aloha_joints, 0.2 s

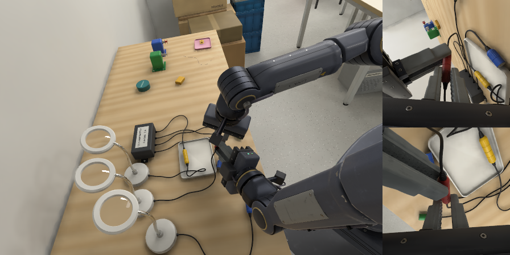R joints -55 76 19 36 138 -82 130, 428 319 75, 27 2 -96, 84 48 25, 12. L joints 81 10 26 138 101 59 -107, 396 348 84, 95 -24 -21, -6 51 -86, 12. Torso joints 379. Camera 128 578 576, 59 -33 -74, -62 -77 -15
[1.408, 0.178, 0.458, 2.409, 1.767, 1.023, -1.861, 0.11, -0.956, 1.328, 0.338, 0.622, 2.406, -1.425, 2.272, 0.11, 0.379]

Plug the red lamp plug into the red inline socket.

[1.412, 0.176, 0.456, 2.409, 1.763, 1.027, -1.858, 0.00, -0.955, 1.330, 0.335, 0.621, 2.402, -1.426, 2.273, 0.30, 0.379]
